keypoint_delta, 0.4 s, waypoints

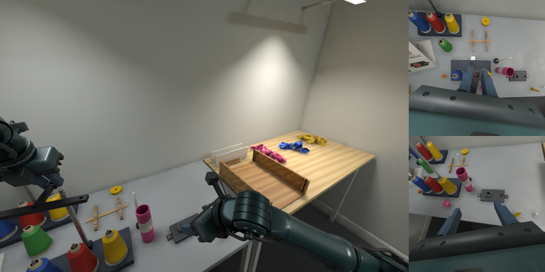R -23 390 306, -52 70 49, 68 0 73, 74. L -408 285 331, -13 90 41, 95 0 31, 21. Base. Head -5 24. Camera 648, 0 41 91, 100 0 0

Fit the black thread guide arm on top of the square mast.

R500501502501500500501500500 L501501503479500492518500504 B498500506 E503501
